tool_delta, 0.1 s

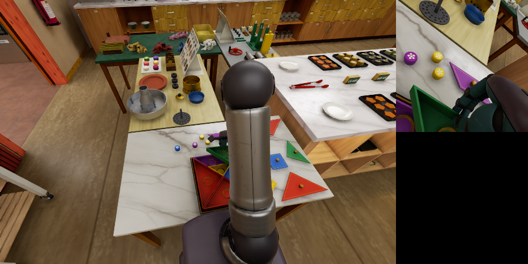R 133 717 505, 1 100 -7, -11 7 99, 0, tips 15 42 124, 23 55 125, 7 55 125, -10 42 56, -22 42 51. Base. Camera 825, 0 76 65, 100 0 0

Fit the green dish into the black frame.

R450500508500499493500t502518493i498491496m499493497r500499501l500500500 B500500500
